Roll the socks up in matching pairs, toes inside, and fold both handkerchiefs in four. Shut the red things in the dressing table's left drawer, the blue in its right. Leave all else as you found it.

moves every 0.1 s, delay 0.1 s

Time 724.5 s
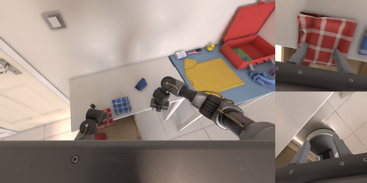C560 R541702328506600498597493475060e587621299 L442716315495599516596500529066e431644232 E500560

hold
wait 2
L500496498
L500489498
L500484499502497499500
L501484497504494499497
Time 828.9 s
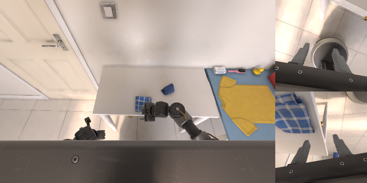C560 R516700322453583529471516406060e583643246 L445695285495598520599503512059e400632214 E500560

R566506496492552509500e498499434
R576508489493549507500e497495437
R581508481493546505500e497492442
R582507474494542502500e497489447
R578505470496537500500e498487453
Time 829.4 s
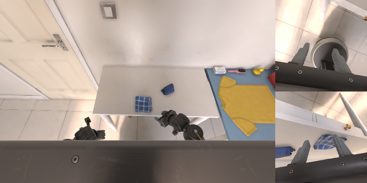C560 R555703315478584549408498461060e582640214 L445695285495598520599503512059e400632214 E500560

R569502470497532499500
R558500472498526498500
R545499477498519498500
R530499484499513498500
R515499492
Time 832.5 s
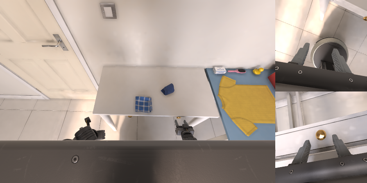C560 R587731318503558582400500504057e578642221 L445695285495598520599503512059e400632214 E500560

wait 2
R500500500
hold
R500501501
R500502503
R500504506501500500497
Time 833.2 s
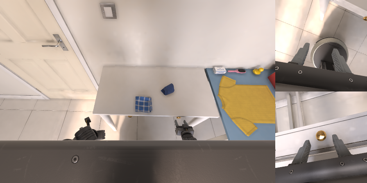C560 R587732318503558582400500504057e578643222 L445695285495598520599503512059e400632214 E500560

R501506509
R501507511
R501507512
R500508511500500500497
R500508512
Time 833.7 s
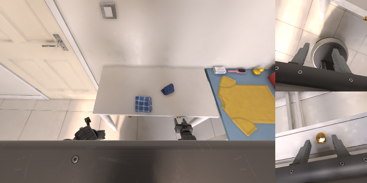C560 R587735323503557582400500504051e578644231 L445695285495598520599503512059e400632214 E500560

R500507510
R501505508
R501504505
hold
hold
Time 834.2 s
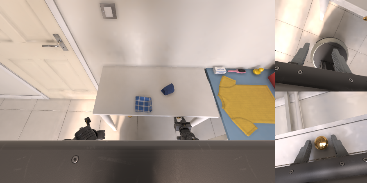C560 R587738328503557582400500504051e579644237 L445695285495598520599503512059e400632214 E500560

hold
R499500500499501500460
R499500500499501500460
R499500500499500500460
R500500500500500500460
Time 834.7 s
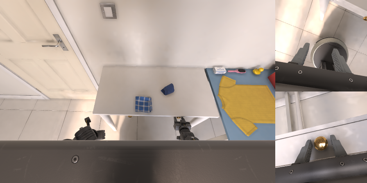C560 R588738328504558582400500505035e578644237 L445695285495598520599503512059e400632214 E500560

hold
R499500500500500500500
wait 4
R499500499
R499500497
R499500494
R498500493
R498500492
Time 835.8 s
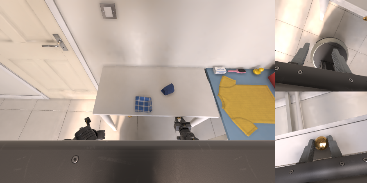C560 R587738327504557582400500505034e578644236 L445695285495598520599503512059e400632214 E500560

R498500490
R498500488
R498500488
R498500490
hold
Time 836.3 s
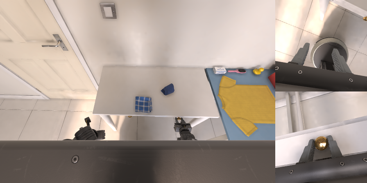C560 R587738324504557582400500505034e578644233 L445695285495598520599503512059e400632214 E500560

hold
hold
hold
R499500494
R498500490
R498500484
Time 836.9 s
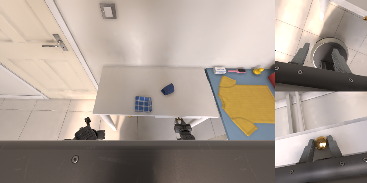C560 R587738322504557582400500505034e578644231 L445695285495598520599503512059e400632214 E500560

R498500480
R498500479
R498500479
R498500479499500500500
R498500479498500500500
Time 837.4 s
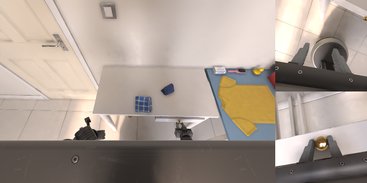C560 R587738313504558582400500505034e578643223 L445695285495598520599503512059e400632214 E500560

R498501479497500500500
R498501479497500500500
R498501478497500500500
R498501478497500500500
R498501478497500499500
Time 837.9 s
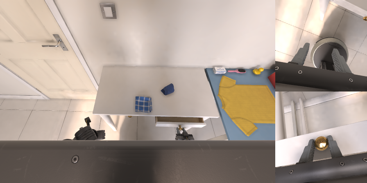C560 R587739303503561579400500505034e578641214 L445695285495598520599503512059e400632214 E500560

R498501479497500499500
R498501479497500500500
R498501478497500500500
R498501478497500500500
R498501478497500499500
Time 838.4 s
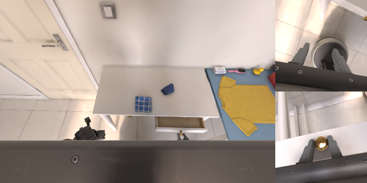C560 R586739291503564577400499504034e578639207 L445695285495598520599503512059e400632214 E500560

R498501478497500499500
R498501478496500500500
R498501479
R498501479497500500500
R498501478497500499500
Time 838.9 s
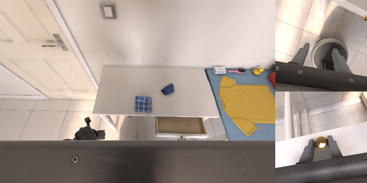C560 R586739282503567574400499504034e578636200 L445695285495598520599503512059e400632214 E500560

R498501478497500499500
R498501478497500500500
R498501478496500500500
R498500478
R498500479497500500500
